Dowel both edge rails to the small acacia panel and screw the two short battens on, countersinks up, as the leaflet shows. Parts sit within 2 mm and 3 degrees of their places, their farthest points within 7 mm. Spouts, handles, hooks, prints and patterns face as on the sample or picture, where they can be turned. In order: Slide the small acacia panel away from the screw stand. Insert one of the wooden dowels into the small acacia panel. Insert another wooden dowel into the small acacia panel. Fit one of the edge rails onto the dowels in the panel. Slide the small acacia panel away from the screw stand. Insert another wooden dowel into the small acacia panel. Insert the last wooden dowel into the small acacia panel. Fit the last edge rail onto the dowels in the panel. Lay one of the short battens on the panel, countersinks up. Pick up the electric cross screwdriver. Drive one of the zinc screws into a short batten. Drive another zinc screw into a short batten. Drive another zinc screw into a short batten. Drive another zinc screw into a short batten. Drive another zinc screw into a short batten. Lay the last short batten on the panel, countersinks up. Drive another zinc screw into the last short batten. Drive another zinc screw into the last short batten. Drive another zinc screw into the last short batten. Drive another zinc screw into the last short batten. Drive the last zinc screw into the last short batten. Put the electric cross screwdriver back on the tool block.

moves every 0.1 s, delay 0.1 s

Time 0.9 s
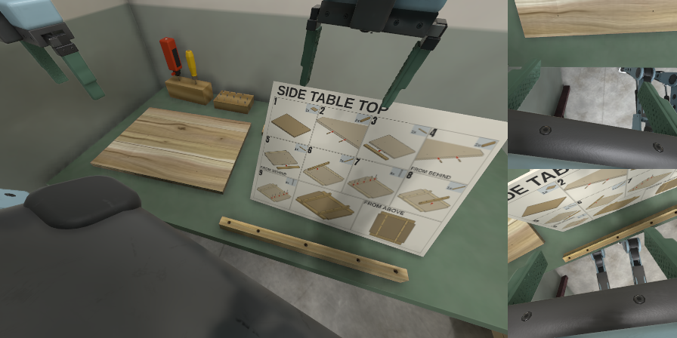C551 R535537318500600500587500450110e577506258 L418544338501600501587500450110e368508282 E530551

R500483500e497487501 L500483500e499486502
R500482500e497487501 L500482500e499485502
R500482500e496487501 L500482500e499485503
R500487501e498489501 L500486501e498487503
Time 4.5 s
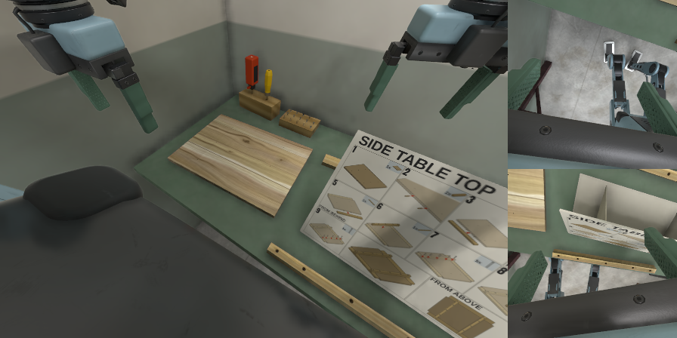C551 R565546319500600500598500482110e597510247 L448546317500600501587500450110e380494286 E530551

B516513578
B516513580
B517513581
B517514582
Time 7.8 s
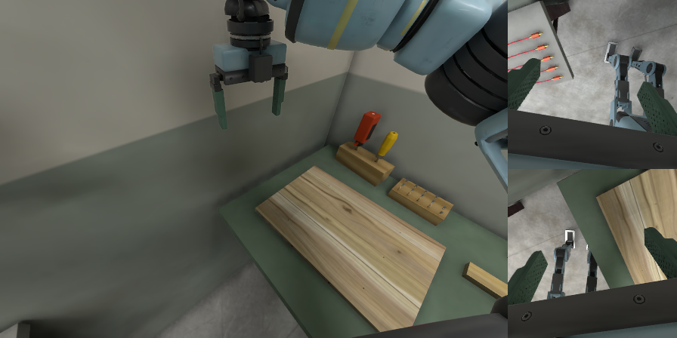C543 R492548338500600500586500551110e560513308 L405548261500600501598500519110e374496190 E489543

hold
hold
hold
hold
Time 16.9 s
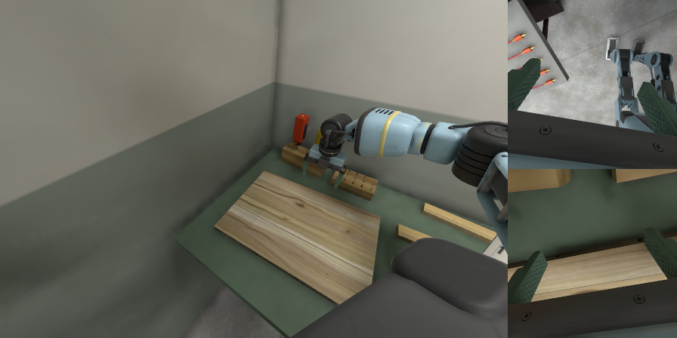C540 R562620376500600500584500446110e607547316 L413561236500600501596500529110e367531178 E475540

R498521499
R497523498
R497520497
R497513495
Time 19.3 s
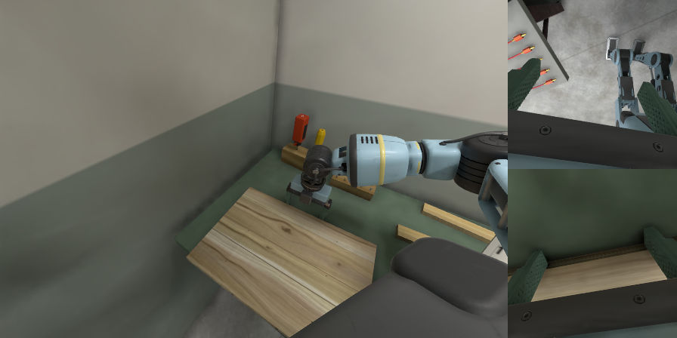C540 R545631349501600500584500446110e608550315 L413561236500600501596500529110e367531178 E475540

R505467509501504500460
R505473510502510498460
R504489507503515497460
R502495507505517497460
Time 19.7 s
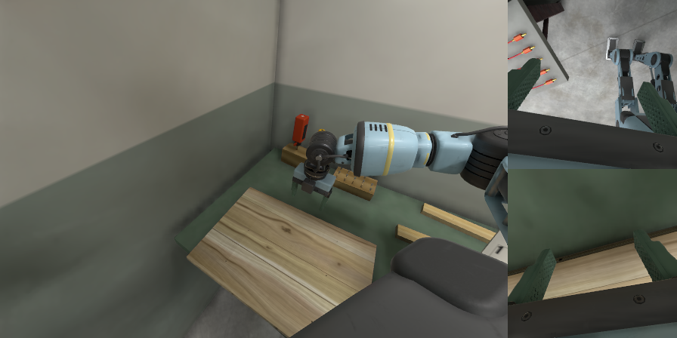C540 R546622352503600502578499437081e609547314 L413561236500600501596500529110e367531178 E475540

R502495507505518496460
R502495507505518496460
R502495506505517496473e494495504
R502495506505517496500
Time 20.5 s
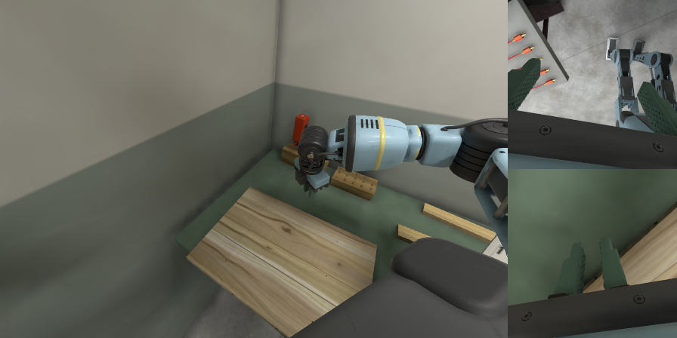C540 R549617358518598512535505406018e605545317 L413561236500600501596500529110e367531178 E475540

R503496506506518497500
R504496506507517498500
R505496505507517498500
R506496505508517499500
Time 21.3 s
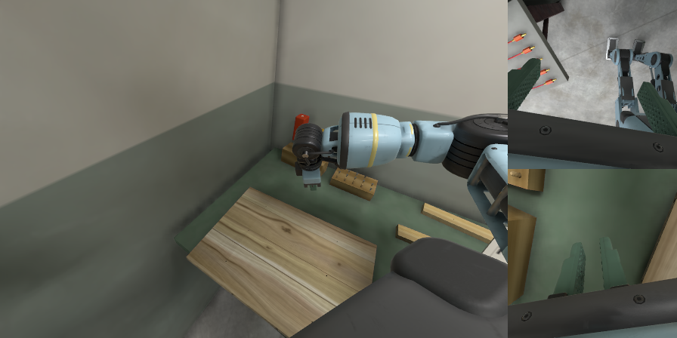C540 R553614363532592521485526405018e602544318 L413561236500600501596500529110e367531178 E475540

R507496505511515500500
R508497505510515500500
R508497506510515500500
R508496506511515500500
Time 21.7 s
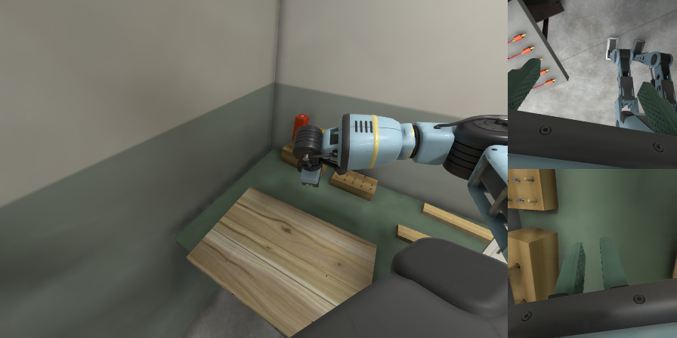C540 R556612365538588527464541416018e602544318 L413561236500600501596500529110e367531178 E475540

R508496505511515500500
R508496505511515500500
R507497505510514500500
R504498503506509500500
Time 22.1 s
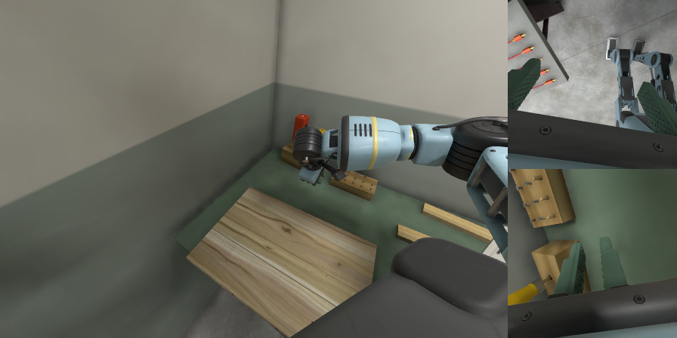C540 R560610368545583532447554435018e602545318 L413561236500600501596500529110e367531178 E475540

hold
hold
hold
R504499502505506499500
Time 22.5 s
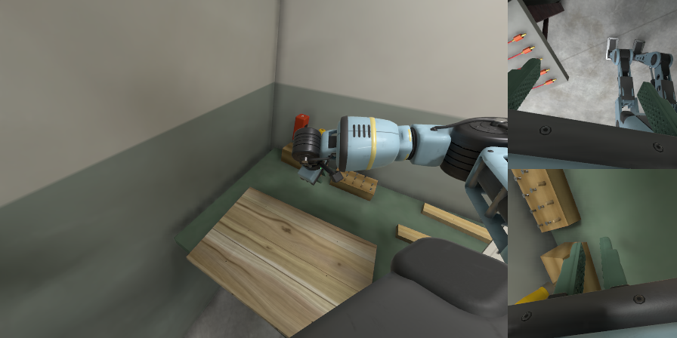C540 R560610368547582533444556440018e602545318 L413561236500600501596500529110e367531178 E475540

R507497504509513500500
R508496504511515500500
R508496504511515500500
R508497505511515500500e496499502
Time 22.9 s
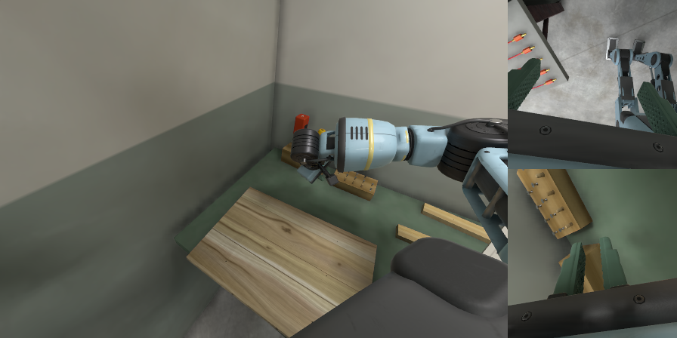C540 R563609370553577534435563459018e601546319 L413561236500600501596500529110e367531178 E475540

R508496505511515500500
R508496504511515500500
R508497504511515500500
R507498504512514501500
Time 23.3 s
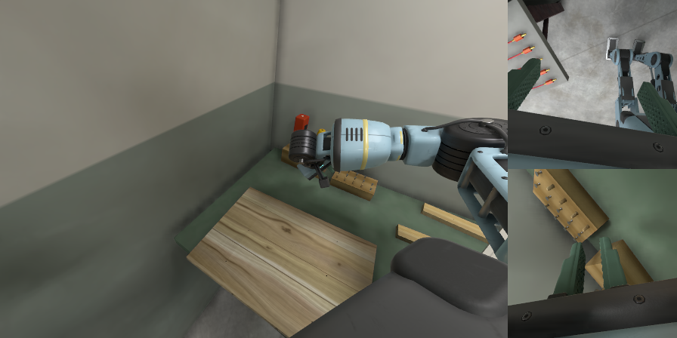C540 R567607372561572533428568486018e599546320 L413561236500600501596500529110e367531178 E475540

R506499505513513501500
R507500505514513501500
R507500505514512501500
R506501505514511501500
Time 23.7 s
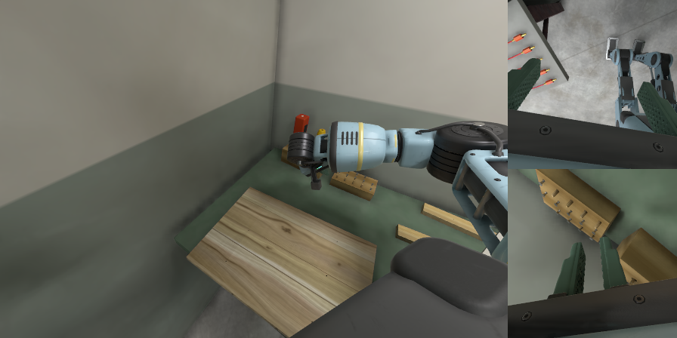C540 R570607374567566534427567515018e598548320 L413561236500600501596500529110e367531178 E475540

R505502505515511501500
R505503505515510502500
R505503505515510502500e496499502
R505502505516510502500e494495503
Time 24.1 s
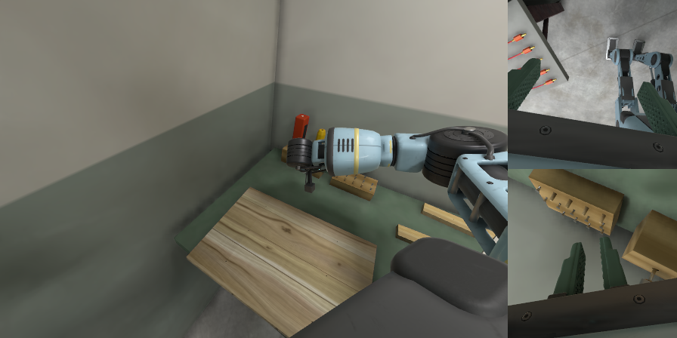C540 R572608376572559537430559541018e597551321 L413561236500600501596500529110e367531178 E475540

R504502505516509502500e494495503
R505503505516509501500e493497503
R505504505516509501500e492501503
R505504505516509502500e492499503
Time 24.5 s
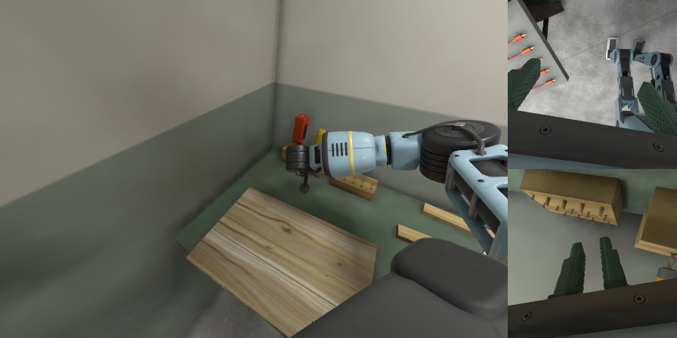C540 R574609378576551540437545563018e594549322 L413561236500600501596500529110e367531178 E475540

R505504504516509502500e492500503
R505503504516509502500e494504502
R505503504516509502500e493507502
R505504504516509502500e491503503
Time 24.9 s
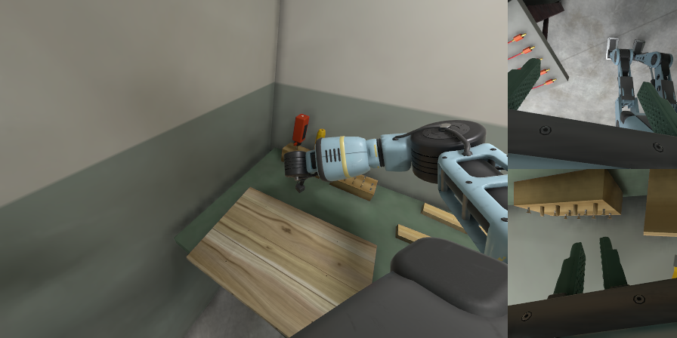C540 R577610380581543541446525580018e591550323 L413561236500600501596500529110e367531178 E475540

R505503504516509501500e488501504
R504503504515509501500
R503502503512507502500
R503502501507504501500
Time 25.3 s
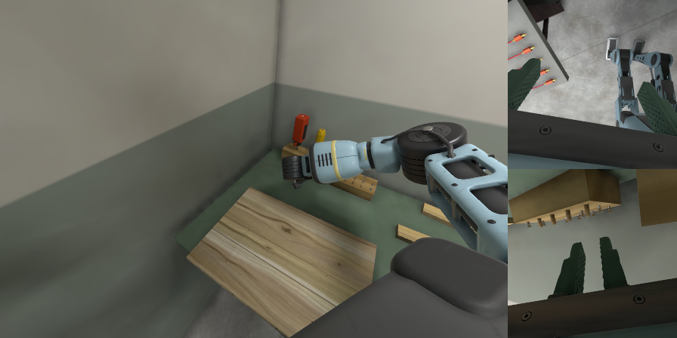C540 R579612382585535539457504590018e587551324 L413561236500600501596500529110e367531178 E475540

hold
hold
hold
R506507503
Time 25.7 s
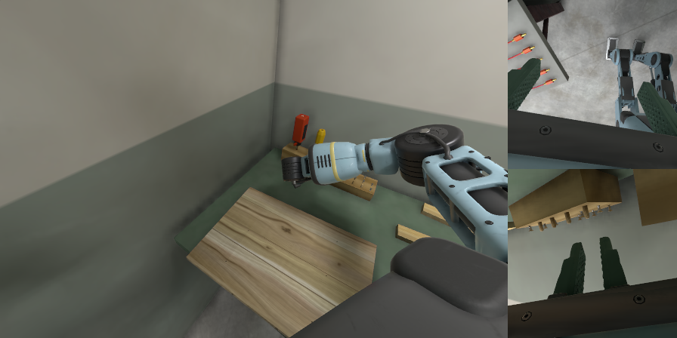C540 R579612382586534538459500591018e586553324 L413561236500600501596500529110e367531178 E475540

R511515505
R511516505
R507514503
R503511501
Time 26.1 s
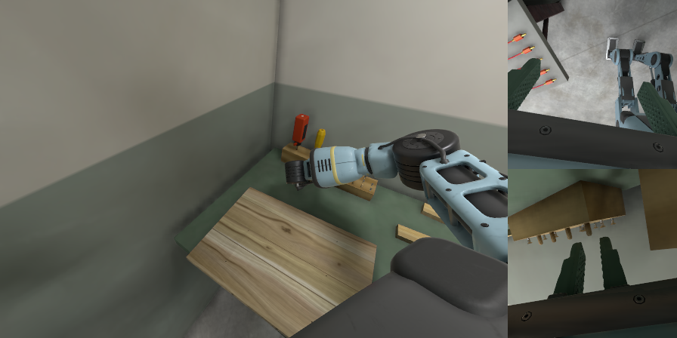C540 R583618384586534538459500591018e586555324 L413561236500600501596500529110e367531178 E475540

R500510500
hold
R500502500
R500500500500500500482
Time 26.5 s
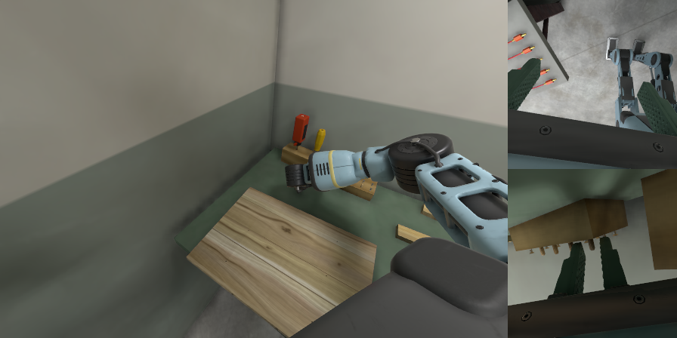C540 R584621384586534538459500591018e585557324 L413561236500600501596500529110e367531178 E475540

hold
hold
hold
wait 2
R500491500 L507491516500503500460
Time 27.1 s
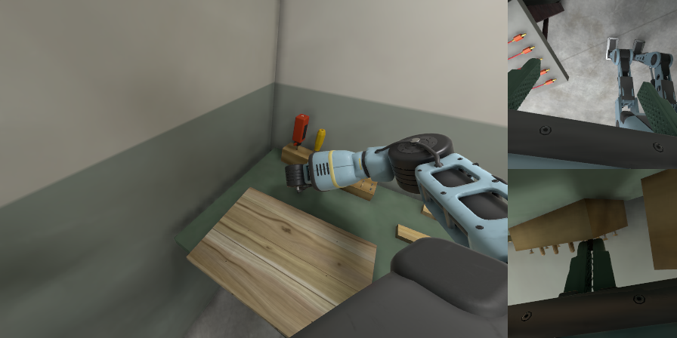C540 R583621384586534538459500591004e585557324 L413561236500600501596500529110e367531178 E475540

R500482500500500501500 L515481532500505500500
R500476500498500502500 L519476540499506500500
R498476497496499503500 L520475542500507500500e510467548
R494484493492499507500 L520475542500507500500
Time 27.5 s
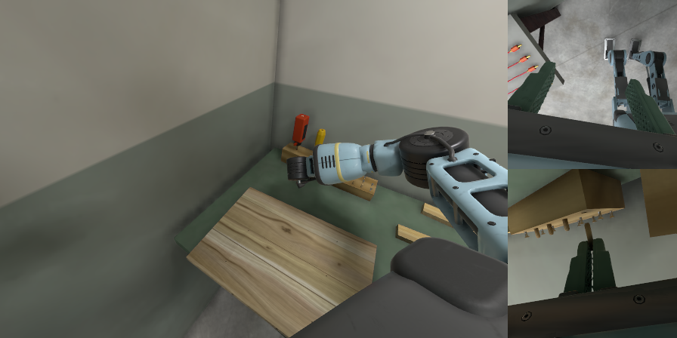C540 R583613384585536538459501591004e588554323 L419553249500600500598500522073e367522192 E475540

R492497489488499510500 L520475542500507500500
R491504488486498511500 L521475543501507500500
R491505488486498512500 L521475543501507500500
R490504488487498513500 L523477542500507500500
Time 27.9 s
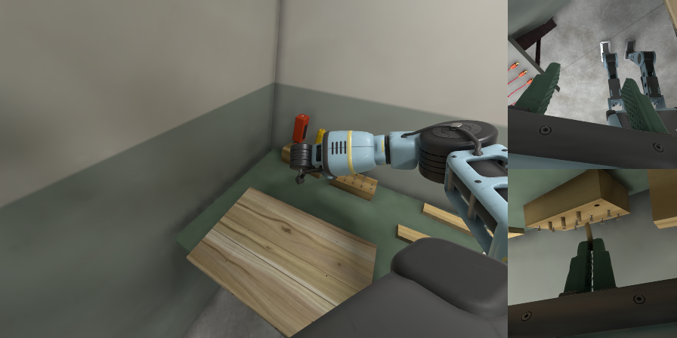C540 R580611379577555532456511589004e594549322 L429542268500600500599500511070e375510213 E475540

R490504488487498512500e508493497 L525481541500507500500e527483540
R490503488487498512500 L530488540501508500500e530485538
R489503488487498513500 L535495538501509500500e531490538
R490504487487497513500 L540504533501509500500e531496537
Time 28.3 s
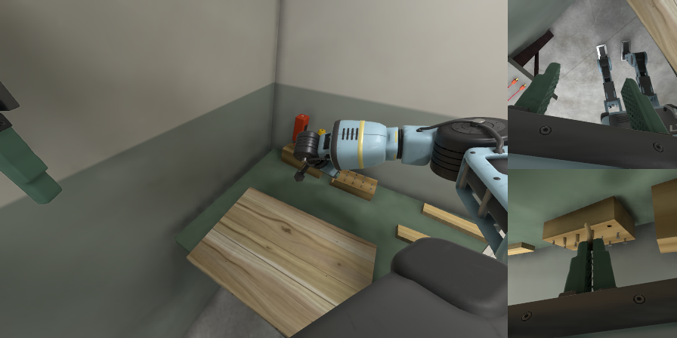C540 R575613374564574521450519584004e598546320 L441535286500600500600500500070e387503231 E475540

R490503488487496513500 L542513528501509500500e530499534
R489503487488496513500 L542522521500508500500e527503530
R489501488489496514500 L542527515500507500500
R489502487489496514500 L542531511501507500500
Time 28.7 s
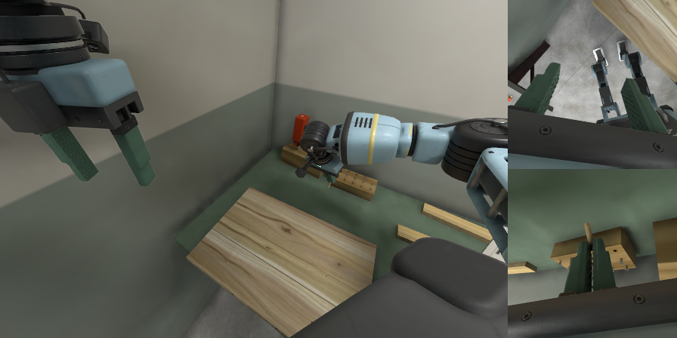C540 R570614368547588509441523577004e602546318 L460542297499600499599500487070e400502246 E475540

R489502487489496514500 L542533508501507499500
R489502487489495514500 L540534507500507499500
R488502487490495514500 L539534507500507500500e526511521
R488502488491495515500 L539536505500507500500e527512520
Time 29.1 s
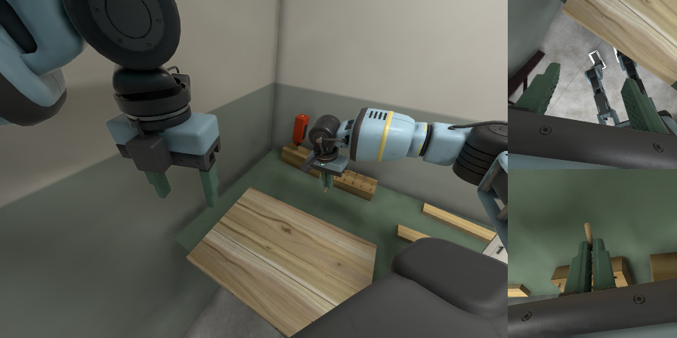C540 R565615363527596496431522569004e607546315 L478557300500600500597500476070e411507258 E475540

R489501487491495515500 L537538503500507500500e526517520
R489500487491495515500 L533541501500507499500e523520518
R488501487491495515500 L529544499501507499500e521521516
R488500488492495516500 L525546497501507500500e517521513
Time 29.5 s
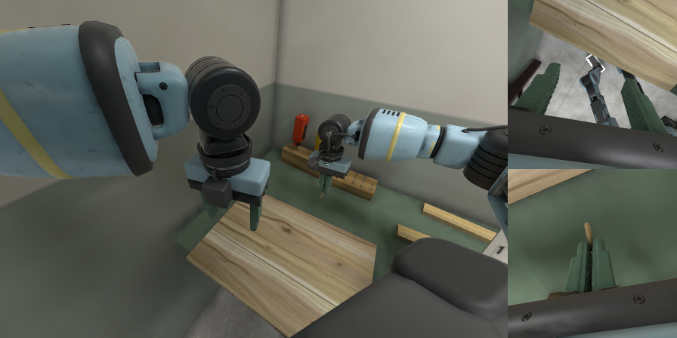C540 R560615357505599484422513561004e611547313 L493574301500600499594500466070e423514266 E475540

R489501488492496515500 L522547494500507500500e516523512
R491507489493496513500 L519549491500507500500e515524511
R492513491494496511500 L516550490500507500500e513523510
R495521495496498507500e500505499 L513550490500507499500e512525508
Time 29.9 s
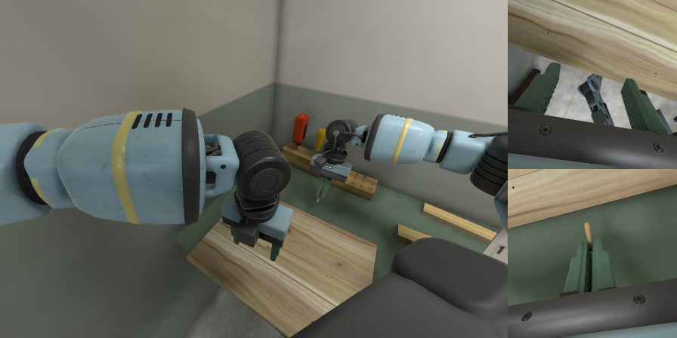C540 R555617352485595473417502555004e614549311 L503595298499600500590500456070e431524272 E475540

R498526498e497507502 L512550490500507499500e512527506
R500517500 L511546491501506500500e514525506
R500506500 L509543492500505500500e511523504
L505536495
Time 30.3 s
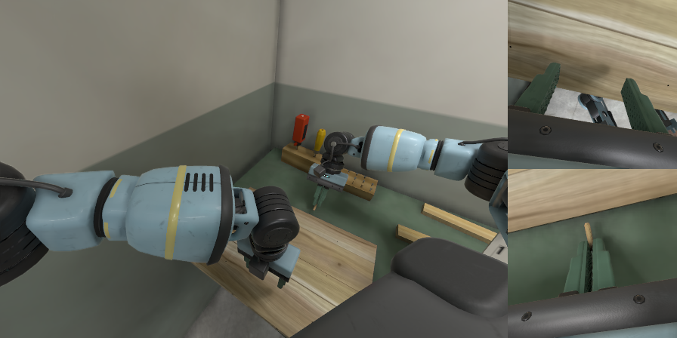C540 R554625351481594471416500554004e613552311 L508617293500600500585500447070e436535275 E475540

L502528499
L500519500
L500511500
L500508500
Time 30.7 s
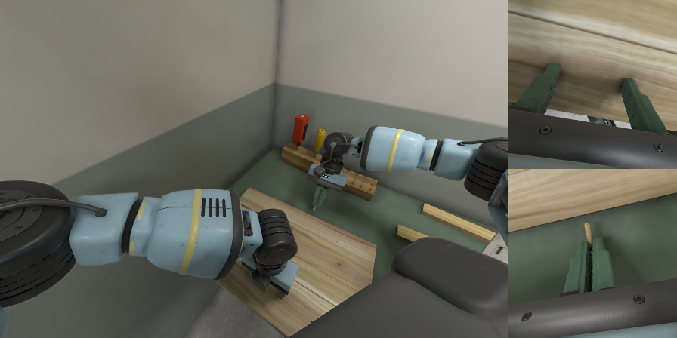C540 R554626351482594471416500554004e613552311 L509628293500600499584500446070e439544276 E475540

L500508500
hold
L499509500
hold
hold
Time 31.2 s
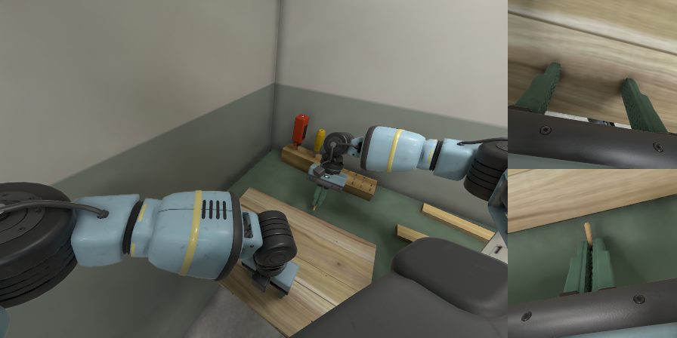C540 R554625351482594471416500554004e613552312 L509628293500600500584500446070e439544276 E475540

hold
hold
R500500502
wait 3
R507507496 L500511500
R514514490 L500513500
R517516488
